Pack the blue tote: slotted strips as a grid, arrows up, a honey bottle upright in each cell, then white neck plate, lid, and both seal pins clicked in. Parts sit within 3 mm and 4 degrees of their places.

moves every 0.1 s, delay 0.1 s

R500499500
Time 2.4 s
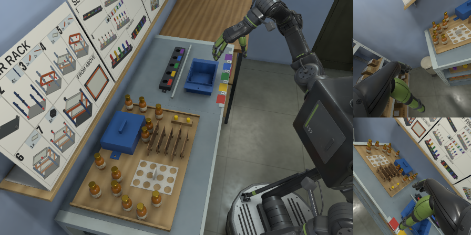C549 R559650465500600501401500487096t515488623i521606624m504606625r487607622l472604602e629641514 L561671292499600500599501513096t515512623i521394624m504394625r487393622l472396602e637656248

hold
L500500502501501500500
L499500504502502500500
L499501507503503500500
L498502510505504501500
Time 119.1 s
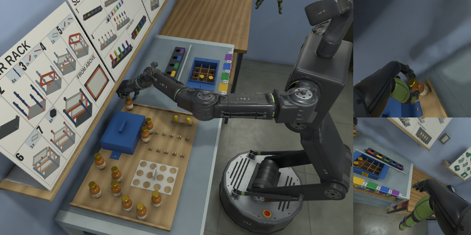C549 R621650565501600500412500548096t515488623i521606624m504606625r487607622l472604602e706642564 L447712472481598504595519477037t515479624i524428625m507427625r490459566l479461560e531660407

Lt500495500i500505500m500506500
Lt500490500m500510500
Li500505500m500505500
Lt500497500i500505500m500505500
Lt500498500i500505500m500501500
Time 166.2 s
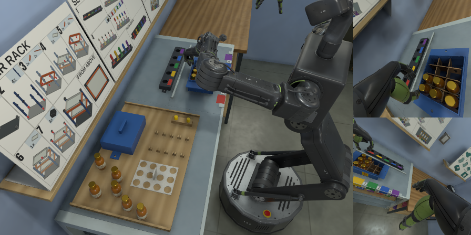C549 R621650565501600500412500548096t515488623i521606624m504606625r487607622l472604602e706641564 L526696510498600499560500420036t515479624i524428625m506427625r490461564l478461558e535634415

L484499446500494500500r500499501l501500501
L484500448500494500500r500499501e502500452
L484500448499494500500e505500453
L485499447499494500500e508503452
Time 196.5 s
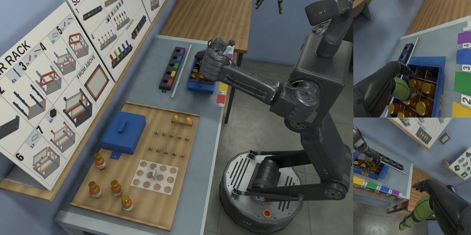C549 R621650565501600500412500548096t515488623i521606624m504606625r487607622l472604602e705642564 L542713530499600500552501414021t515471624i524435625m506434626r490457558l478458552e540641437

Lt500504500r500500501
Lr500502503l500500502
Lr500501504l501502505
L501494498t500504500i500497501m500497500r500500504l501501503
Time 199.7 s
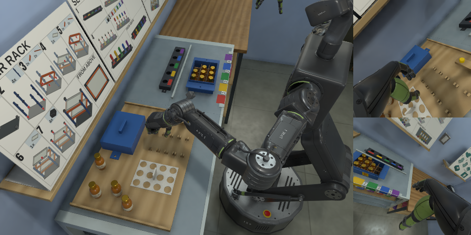C549 R621649565501600500412500548096t515488623i521606624m504606625r487607622l472604602e705642564 L487696400500600501589500454037t515479624i524427625m506427626r490460566l478461560e565651337

L478500450499494500500
L478500450500494501500
L478500450500494501500
L478499451499495500500
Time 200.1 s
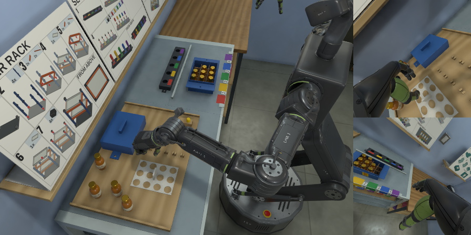C549 R621649565501600500412500548096t515488623i521606624m504606625r487607622l472604602e705642564 L479697381500600501592501461037t515479624i524427625m506427626r490460566l478461560e567653335

L478500450499495500500
L478500451500494500500
L478501451500495500500
L479503453499495501500e488492510
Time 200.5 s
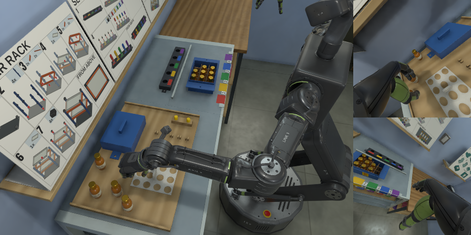C549 R621649564501600500412500548096t515488623i521606624m504606625r487607622l472604602e705642564 L470697359501600501595500469037t515479624i524427625m506427626r490460566l478461560e566653335

Re502499499 L481507458499494501500e487491511
L486511468500494501500
L493515484
L499514496499498500500
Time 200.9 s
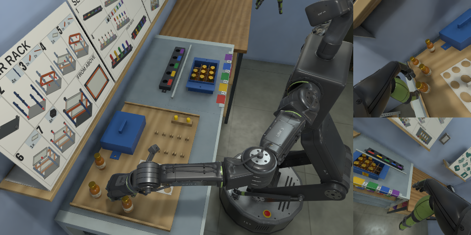C549 R621649564501600500412500548096t515488623i521606624m504606625r487607622l472604602e705642564 L463702343500600501597500476037t515479624i524427625m506427626r490460566l478461560e560650340

L500507501
hold
L501499501
hold
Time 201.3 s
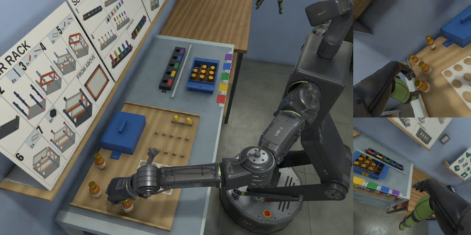C549 R621649564501600500412500548096t515488623i521606624m504606625r487607622l472604602e706642564 L463704343500600500597500477037t515479624i524427625m506427626r490460566l478461560e560650340

hold
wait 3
L501499502
L502499502
hold
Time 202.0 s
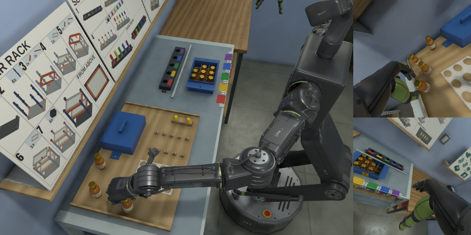C549 R621649564501600500412500548096t515488623i521606624m504606625r487607622l472604602e706642564 L463704343500600500597500477037t515479624i524427625m506427626r490460566l478461560e561651340

hold
L500500502
L499506503500501500500
L498512504
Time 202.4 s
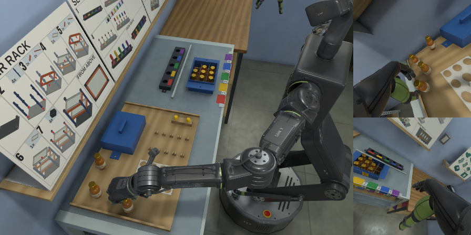C549 R621649564501600500412500548096t515488623i521606624m504606625r487607622l472604602e706642564 L463705344500600500597500477037t515479624i524427625m506427626r490460566l478461560e561651340

L499515503
L500515501
L500509500
hold
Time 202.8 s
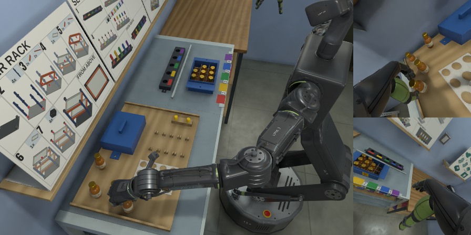C549 R621649564501600500412500548096t515488623i521606624m504606625r487607622l472604602e706642564 L462712344500600500597500476037t515479624i524427625m506427626r490460566l478461560e559651341

L501499501
Lt500495500i500505500m500506499
Li500510500
Lt500495500
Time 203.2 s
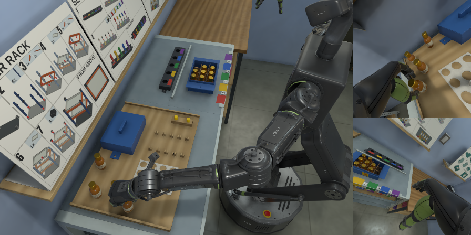C549 R621649564501600500412500548096t515488623i521606624m504606625r487607622l472604602e706642564 L463712344500600500597500476032t515477624i524430625m506430625r490460566l478461560e559652341

Lt500496500i500504500m500505500
Lt500496500i500502500
Lt500496500m500504500
Lt501492498i499504499m500503499r500500499l500500499
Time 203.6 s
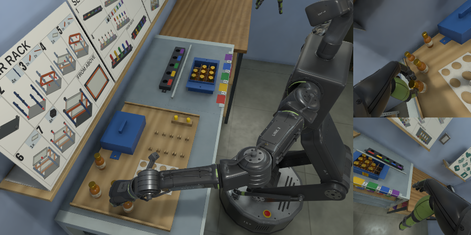C549 R621649564501600500412500548096t515488623i521606624m504606625r487607622l472604602e706642564 L462712344500600500597500476021t515472625i524437625m506435625r490460566l478461560e559652341

Lt501485495i498507498m500506497r500500497l501500497
Lt501488496i499506498m500505497
Li499506498m500506497r500500497l501499497
Lt500489497i499507498r500500497l501499497
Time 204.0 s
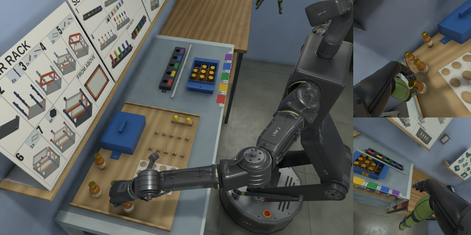C549 R621649564501600500412500548096t515488623i521606624m504606625r487607622l472604602e706642564 L463712344500600500597500476017t516469624i524438625m506435625r490460563l479461557e559652341

Lt500487496i499507498m500508497
Lr500500497l500500498
L500495501i499507498r500500497l500500498
L500483501500501500500l500500498
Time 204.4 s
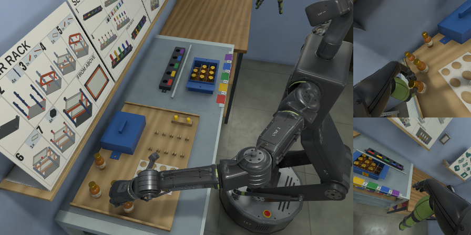C549 R621649564501600500412500548096t515488623i521606624m504606625r487607622l472604602e706642564 L463712344500600500597500476017t515469624i524439625m506435624r490460560l479460554e559652341

L500469501500502500500
L501455501500504500500t501488497m500507498r500499498l500499498
L502447503500505500500t501486496m500508498
L506449514499506500500t502484495i499508498m500509497
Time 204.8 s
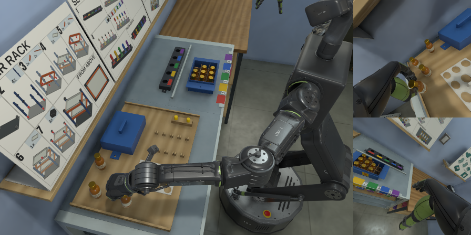C549 R621649564501600500412500548096t515488623i521606624m504606625r487607622l472604602e706642564 L462698344500600501596500472017t515469624i524439625m506435625r491460557l479460552e560650340

L510456528499507500500t502483495r499499499l500499499
L515471541500507500500t502484496
L519485548500506499500t501486496i498507498m499508497r499498499
L521494552500506499500t501488497i498506498m499506498
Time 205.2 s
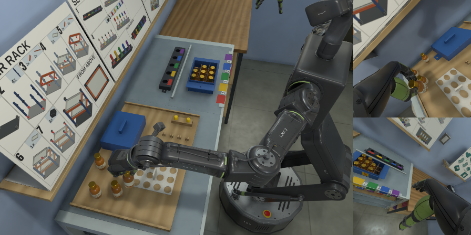C549 R621649564501600500412500548096t515488623i521606624m504606625r487607622l472604602e706642564 L468682360500600500593500462017t515469624i524439625m506436625r490458556l478458551e562648338

L521497554501506500500t501490497i499505498m500505498
L521500553501505500500t501492498i499504499m500504499
L521499553500505499500t500494498
L521499554500506499500i499503499
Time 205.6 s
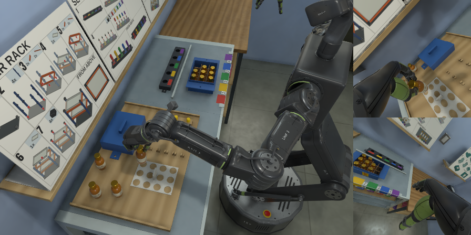C549 R621649564501600500412500548096t515488623i521606624m504606625r487607622l472604602e706642564 L477682383500600500589500455018t515470624i524439625m506435625r490457556l478458551e563649338

L521499554501506500500t500494499l500500501e495491506
L521499553501506500500r500500501
L521498552500506500500t501492498
L521500552500505499500m500504498
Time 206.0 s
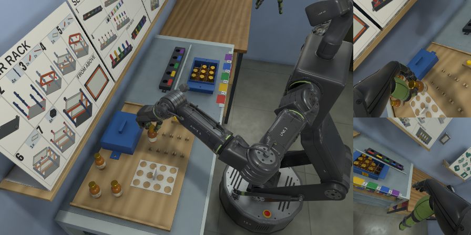C549 R621649565501600500412500548096t515488623i521606624m504606625r487607622l472604602e705642564 L485682406500600500585500447018t515471624i523439625m506436625r490457557l478458551e560645341

L521499553501505500500t501493498
L521499553501506500500
L521499552500506499500t500492498i500504499e483483522
L521498553500505500500t500490498m500505498r500500499e482481526
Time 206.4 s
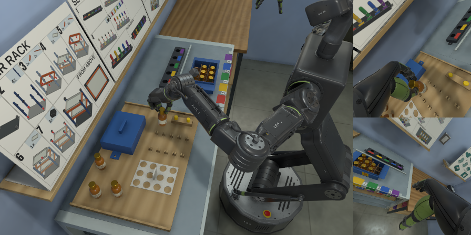C549 R621650565501600500412500548096t515488623i521606624m504606625r487607622l472604602e705642564 L493682426500600500581500441018t515470624i524439625m506436625r490457557l478458551e555642346

L521499553501505500500i499505499e482482529
L521499552501506500500m500506498
L521499551500506500500t500491498i499504499m500505499r500499499
L521499552500505500500t500493498i500503499m500504499
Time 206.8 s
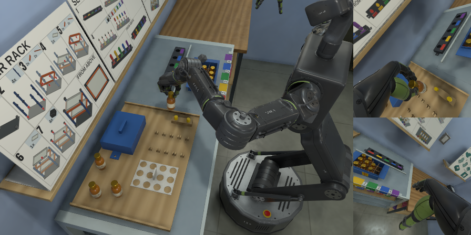C549 R621650565501600500412500548096t515488623i521606624m504606625r487607622l472604602e705642564 L502682451500600500575499434017t515470625i524439625m506436625r490457556l478458551e545633363

L521499552501505500500t500495499i500502499m500503499r500500501e485486541
L520499552501506500500t500497499m500502499r500501502l501501501e488485542
L520499551501506500500t500498499i500501500r500501503l501501502
L521499551501505500500r500501504l501501503
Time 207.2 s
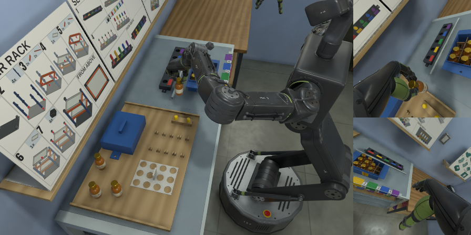C549 R621650565501600500412500548096t515488623i521606624m504606625r487607622l472604602e705642564 L509682472500600500570500429018t515471625i524439625m506435626r490458557l478459552e540628376

L521499550500505500500t501496499l501501503
L521498550500505500500t501494499i499502500m500504499e497493548
L521499551501506500500t501493498i499503499m500504498r500500499l500500499e500494549
L521498551501506500500t500493499e502498548
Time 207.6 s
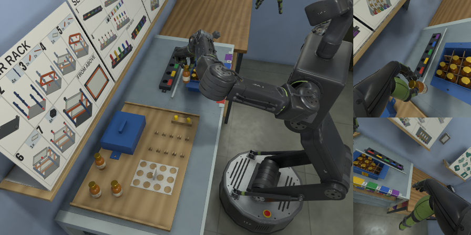C549 R621650565501600500412500548096t515488623i521606624m504606625r487607622l472604602e705642564 L519682497500600500564499423018t515471624i524439626m506436626r490458561l479460555e537624402

L521498550501505500500t500494499e504501548
L521499550501505500500e507503549
L520500550501505500500m500504499e510505549
Re502498498 L520505549501505500500m500503499e512509548
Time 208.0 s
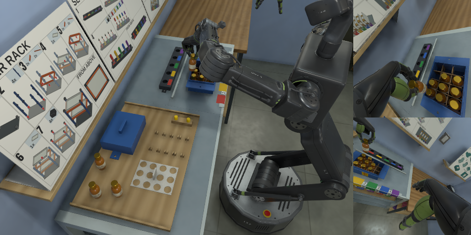C549 R621650565501600500412500548096t515488623i521606624m504606625r487607622l472604602e705642564 L527683520501600499558499418018t515471625i524439625m506436625r490458559l478460554e539626423

L518509544501505500500t500495499e513512543
L512515528501504500500t500496499i500502499m500502499r500500501l501500501
L505517511501503500500
L501512501t500497499i500501500r500500502l500500502
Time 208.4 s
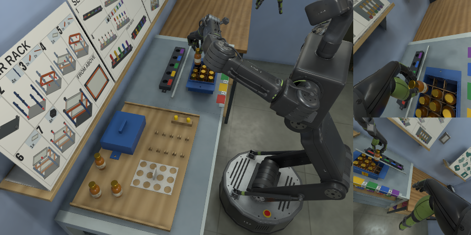C549 R621650565501600500412500548096t515488623i521606624m504606625r487607622l472604602e706641563 L533688534501600500553499415018t515471625i524439625m506436625r490458560l479460554e543630435

Lt500496499m500503499
L500499498t501494499i499502500
Lt501493499i499503499m500504499r500500499l501500499
Lr500500498
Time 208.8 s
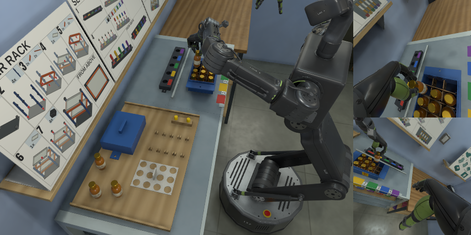C549 R621650565501600500412500548096t515488623i521606624m504606625r487607622l472604602e706641563 L533690534501600500552500415018t515471625i524439626m506436625r490458561l478460555e542632436

Lt500495499m500503499
Lt500497499i500502499m500502499r499500500
Li500501500r500500501l500500501
L500499497t500497499r500501502
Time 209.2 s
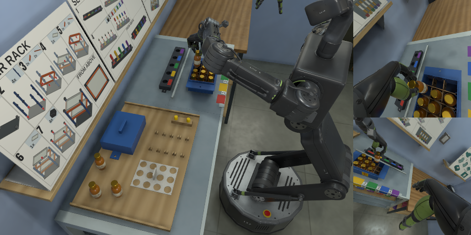C549 R621650565501600500412500548096t515488623i521606624m504606625r487607622l472604602e706641563 L533691534501600500552500415019t515471625i524439625m506436625r490459560l479460554e542632436

L499498496t500497499r500501502l500500502
hold
hold
Lt500495499
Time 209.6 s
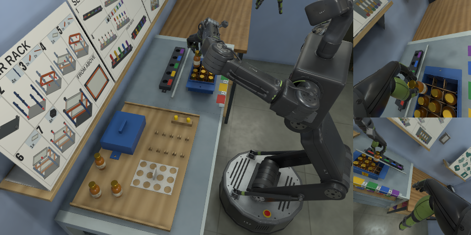C549 R621650565501600500412500548096t515488623i521606624m504606625r487607622l472604602e706641563 L532690533501600500552500415019t515471624i524439626m506436625r490459562l478460556e542632435

Lt500494499i499502499m500503499r500500499l501500499
Li499503499r500499498
Ll500500498
hold
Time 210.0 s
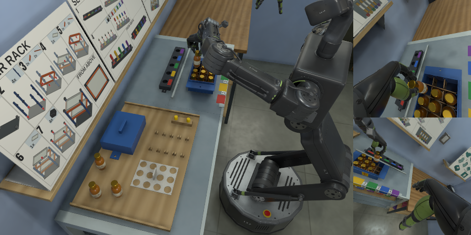C549 R621650565501600500412500548096t515488623i521606624m504606625r487607622l472604602e706641563 L532690533501600500552500415018t515471625i524439625m506436625r490459561l479460555e542632435

Lt500495499i500502499
Lt500496499
L501500499m500502499l501500500
L501504499499500501500m500503499r500500501l501500501
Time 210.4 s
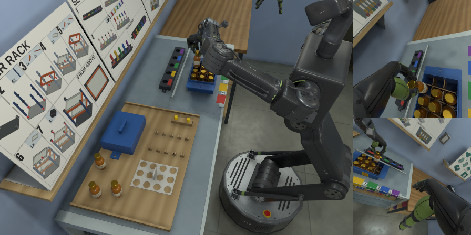C549 R621650565501600500412500548096t515488623i521606624m504606625r487607622l472604602e706641563 L532690533501600500552500415018t515471625i524439625m506436625r490459560l478460554e542632435

L501508499498500501500t500494499
L501511499i499503500m500504499r500500499l500500499
L501512499t500493499
L501513498t500494499
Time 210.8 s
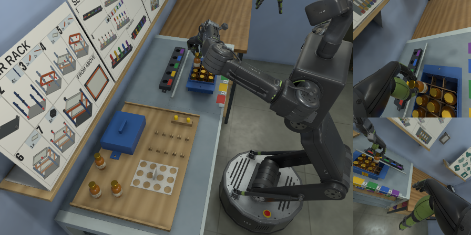C549 R621650565501600500412500548096t515488623i521606624m504606625r487607622l472604602e706641563 L532695534500600498552498415018t515471625i524439625m506436625r490459560l479460555e542633437

L500514498t500495499i500502499m500503499
L500517498t500497499m500502499r500500501l501500501e500507504
L501521499i500501499e500509503
L501523499t500497499r500500502l501500502e500511505
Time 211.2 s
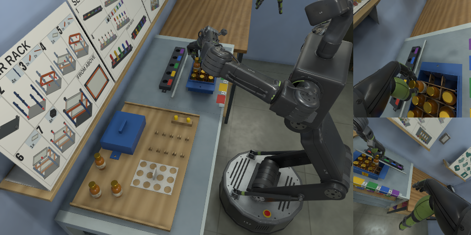C549 R621650565501600500412500548096t515488623i521606624m504606625r487607622l472604602e706641563 L532702533500600498552498415018t515471625i524439625m506436626r490459560l479460554e542637438

L501523499t501498499r500500502
L500517499i499501500r500501502l500501502
L500511498t501496499
L501504498t500492499i499503500m500504499l501500500
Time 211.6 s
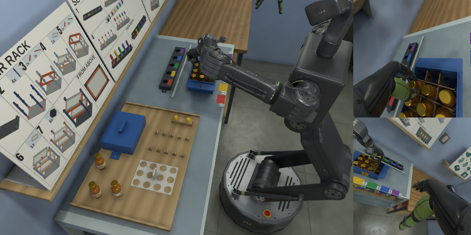C549 R621650565501600500412500548096t515488623i521606624m504606625r487607622l472604602e706641563 L532712533500600498552498415019t516472624i524439625m506436625r490460563l479461557e541642439

Lt500490498i499504499m500505499r500499497l500499498
Lr500500497l501499498
Lt500493498i500503499m500503499r500500497l500500498
Lt500495498i500502499r500499498l500499498
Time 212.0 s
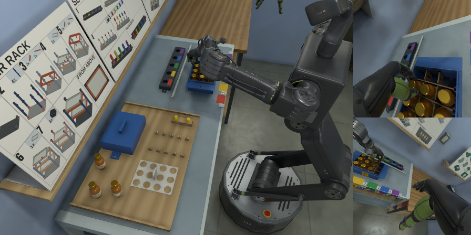C549 R621650565501600500412500548096t515488623i521606624m504606625r487607622l472604602e706641563 L533712533500600498552499415018t515470625i523439625m506436626r490459560l479460555e541642439

Lt500496499m500502499l500499499
L500499499t500498500i500501500m500501500r500499500
Lt500499500i499500500m500500501r500501501l500501501
Lt500501500i500498500m500497500
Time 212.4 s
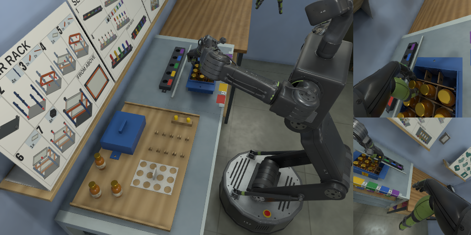C549 R621650565501600500412500548096t515488623i521606624m504606625r487607622l472604602e706641564 L532712533500600498552499415019t515472625i524439625m506436626r490459559l479459554e541642439

Lt500503500i500495500m500495500
Lt500506500i500490500m500492500r500500502l501500502
Li500492500m500492500r500500503l500500502
Lt500502499m500492500r500500503
